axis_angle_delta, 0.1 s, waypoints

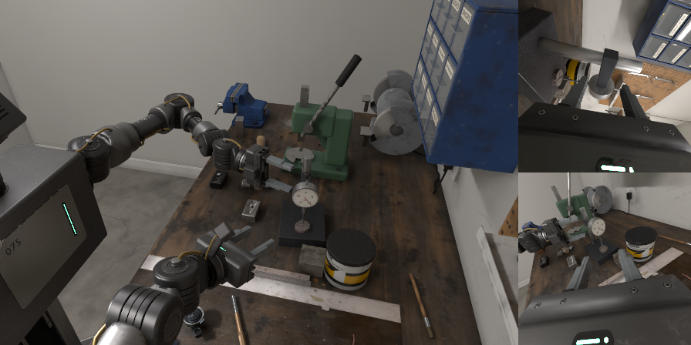R 574 87 179, 41 87 -26, 90 -43 0, 49. L 590 351 145, 94 -34 0, 0 0 100, 59. Camera 702 -422 721, -19 79 -58, 97 24 0

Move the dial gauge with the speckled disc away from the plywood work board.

right position: 0.0 0.0 0.0; rotation: 0.23 0.46 0.86 0.2
left position: 0.5 -0.2 0.0; rotation: 0.94 -0.30 -0.13 0.3
